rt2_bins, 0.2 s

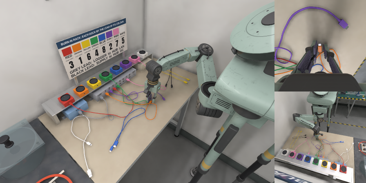R 547 48 869, 0 0 -100, -99 -11 0, 19. Base. Camera 150 638 1582, 49 -56 -67, -76 -66 -1

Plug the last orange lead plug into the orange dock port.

0 128 133 128 128 128 128 215 128 128 128
